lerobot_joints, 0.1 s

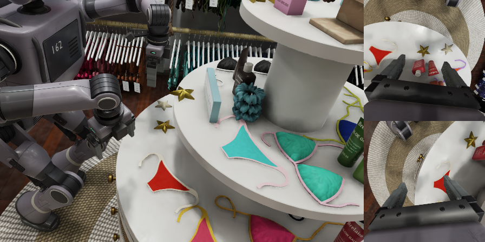R joints 118 59 -111 88 -60 90 -120, 455 -323 188, -6 27 -96, 53 82 20, 94. L joints 109 2 -91 64 108 -98 63, 478 -4 222, 0 0 -100, 0 100 0, 94. Torso joints 193. Camera 700 -863 743, -10 77 -63, 97 21 10
{"right_j1.pos": 118.2, "right_j2.pos": 58.5, "right_j3.pos": -111.0, "right_j4.pos": 88.1, "right_j5.pos": -60.0, "right_j6.pos": 89.8, "right_j7.pos": -120.5, "right_grip.pos": 100, "left_j1.pos": 109.2, "left_j2.pos": 1.9, "left_j3.pos": -91.3, "left_j4.pos": 63.9, "left_j5.pos": 107.6, "left_j6.pos": -97.7, "left_j7.pos": 63.1, "left_grip.pos": 100, "t1.pos": 193.2}

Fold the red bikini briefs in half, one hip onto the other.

{"right_j1.pos": 117.9, "right_j2.pos": 59.3, "right_j3.pos": -113.5, "right_j4.pos": 88.5, "right_j5.pos": -56.4, "right_j6.pos": 85.3, "right_j7.pos": -114.5, "right_grip.pos": 100, "left_j1.pos": 109.2, "left_j2.pos": 1.9, "left_j3.pos": -91.3, "left_j4.pos": 63.9, "left_j5.pos": 107.6, "left_j6.pos": -97.7, "left_j7.pos": 63.1, "left_grip.pos": 100, "t1.pos": 193.5}
